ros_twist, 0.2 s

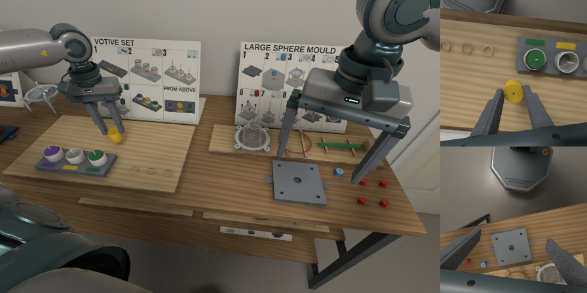R 442 -3 1097, 0 0 -100, 0 100 0, 128. L 408 571 968, 0 0 -100, -57 82 0, 39. Base. Camera 126 41 1407, 61 32 -72, 47 -88 0

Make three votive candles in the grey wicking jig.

right_twist: {linear: {x: 0.000, y: 0.000, z: 0.000}, angular: {x: 0.00, y: 0.00, z: 0.00}}
right_gripper: {position: 0.128}
left_twist: {linear: {x: -0.165, y: 0.133, z: 0.062}, angular: {x: 0.00, y: 0.00, z: 0.00}}
left_gripper: {position: 0.034}
cmd_vel: {linear: {x: 0.000, y: 0.000}, angular: {z: 0.00}}
